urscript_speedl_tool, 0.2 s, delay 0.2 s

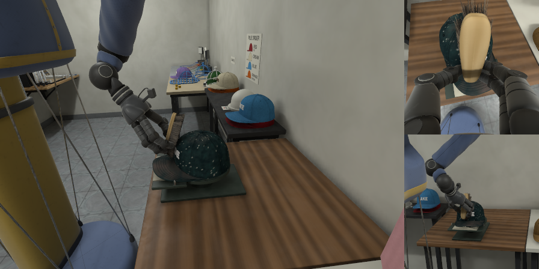R -119 304 603, 62 78 -8, -15 2 -99, 31, tips 0 -27 176, 15 26 177, -15 27 177. Base. Camera 469, -1 42 91, 100 3 0

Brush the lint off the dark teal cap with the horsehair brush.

speedl(in_tool([-0.006, -0.010, -0.001, -0.11, 0.03, 0.13]), a=5)
rq_move(227)
set_thumb([0.000, 0.000, 0.000])
set_index([0.000, 0.000, 0.000])
set_middle([0.000, 0.000, 0.000])
set_base([0.000, 0.000, 0.00])
